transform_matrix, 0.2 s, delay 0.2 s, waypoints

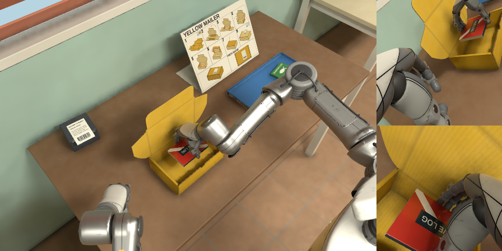R 662 13 894, 0 0 -100, 100 -4 0, 84, tips 10 -2 134, 25 98 136, 7 99 135, -11 99 131. L 607 334 973, 9 -10 -99, -66 73 -14, 10, tips 17 -32 122, 18 -70 124, 7 -47 80, -11 -43 71. Base. Camera 187 486 1901, 43 -43 -79, -71 -70 0
right matrix: 0.045 0.999 -0.004 0.662 0.999 -0.045 0.001 0.013 0.001 -0.004 -1.000 0.894; gripper: 0.084; thumb: 0.010 -0.002 0.134; index: 0.025 0.098 0.136; middle: 0.007 0.099 0.135; ring: -0.011 0.099 0.131
left matrix: -0.741 -0.665 0.093 0.607 -0.671 0.734 -0.104 0.334 0.000 -0.139 -0.990 0.973; gripper: 0.010; thumb: 0.017 -0.032 0.122; index: 0.018 -0.070 0.124; middle: 0.007 -0.047 0.080; ring: -0.011 -0.043 0.071
base: 0.000 0.000 0.000

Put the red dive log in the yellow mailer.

right matrix: 0.044 0.999 -0.004 0.662 0.999 -0.044 0.000 0.013 0.000 -0.004 -1.000 0.869; gripper: 0.070; thumb: 0.010 0.030 0.134; index: 0.024 0.081 0.135; middle: 0.006 0.091 0.135; ring: -0.011 0.095 0.131
left matrix: -0.742 -0.664 0.090 0.607 -0.670 0.735 -0.105 0.334 0.004 -0.138 -0.990 0.972; ring: -0.011 -0.044 0.071
